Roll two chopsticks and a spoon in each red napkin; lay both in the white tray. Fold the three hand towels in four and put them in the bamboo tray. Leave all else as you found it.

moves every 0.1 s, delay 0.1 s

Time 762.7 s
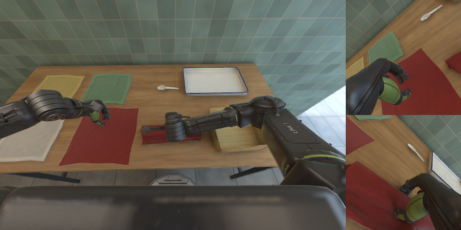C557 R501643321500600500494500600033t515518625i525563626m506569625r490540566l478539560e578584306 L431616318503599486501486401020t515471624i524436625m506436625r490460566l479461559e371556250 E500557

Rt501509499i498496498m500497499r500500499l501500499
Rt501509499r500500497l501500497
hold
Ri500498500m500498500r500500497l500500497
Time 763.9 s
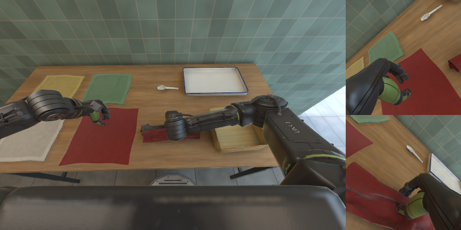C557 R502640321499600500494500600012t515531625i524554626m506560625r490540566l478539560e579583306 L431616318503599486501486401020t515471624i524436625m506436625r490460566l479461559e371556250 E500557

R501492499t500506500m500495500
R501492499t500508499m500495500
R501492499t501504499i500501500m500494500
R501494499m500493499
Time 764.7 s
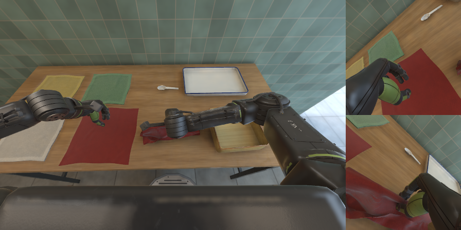C557 R502635321499600500494500600003t514531626i523547625m507551627r490540566l478539560e579581307 L431616318503599486501486401020t515471624i524436625m506436625r490460566l479461559e371556250 E500557

Rr500500497
Rr500500497l501500497
Rr500500497
Rr500500497l500500498 L502499500501501500500
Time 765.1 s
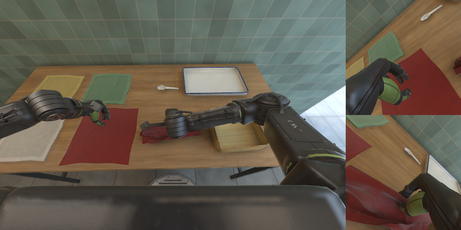C557 R502635321499600500494500600001t514535625i524548625m506552626r490540562l479539556e579581307 L431616318503599486501486401020t515471624i524436625m506436625r490460566l479461559e371556250 E500557

Rr500500497l500500498 L505499502504505500500
Rl500500498 L507499504507508500500
Rr500501498l500501498 L508499505509509499500
L508500505509509499500
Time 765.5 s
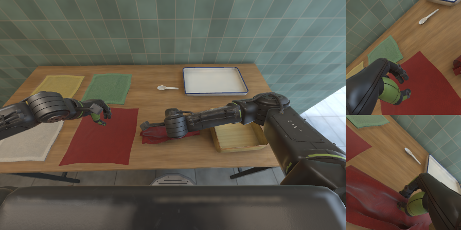C557 R502635321499600500494500600000t513535625i525548625m506552626r490540559l479539553e579581307 L432616320503600491494491401020t515471624i524436625m506436625r490460566l479461559e371556250 E500557

Rr499501498l500501499 L508501505509510499500
Rr499501499l500501499 L509501506509510499500
Rr500501499 L509501507509510498500
Rr500501499l500501499 L509502507509511498500
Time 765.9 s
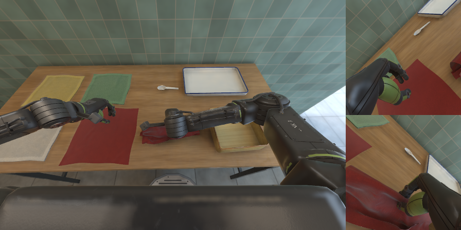C557 R502635321499600500494500600000t513535625i525548625m506552626r490541557l478541552e579581307 L436616323504600504480505402020t515471624i524436625m506436625r490460566l479461559e371555248 E500557

Rr500501499 L509502506509511497500
Rr500502499 L509502507510512497500
L509503508510512497500
L510504507509511497500
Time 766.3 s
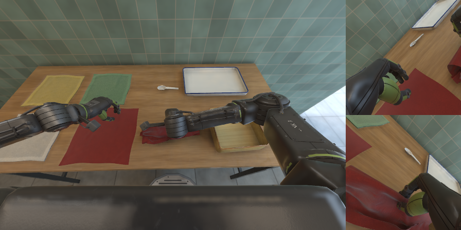C557 R502635321499600500494500600000t513535625i525548625m506552626r490543556l478542551e579581307 L440618328511598519462522410020t515471624i524436625m506436625r490460566l479461559e371556247 E500557

L510504507509511496500
L509504508509512496500
L509503509509512496500
L509504509508511496500
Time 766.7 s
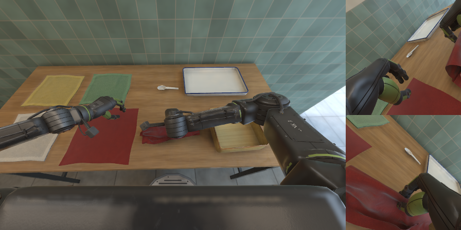C557 R502635321499600500494500600000t513535625i525548625m506552626r490543556l478542551e579581307 L444620333520593529448536422020t515471624i524436625m506436625r490460566l479461559e371559249 E500557

L509506508507512495500
L509506509508512494500
L509505510508511494500
L509506509506511493500
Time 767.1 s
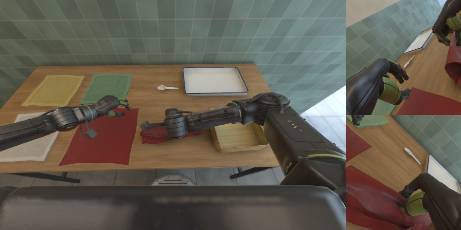C557 R502635321499600500494500600000t513535625i525548625m506552626r490543556l478542551e579581307 L448622337532588535439547436020t515471624i524436625m506436625r490460566l479461559e372560254 E500557

L509507508505512493500
L508509507505512493500
L508509507505512492500
L508509507504512492500
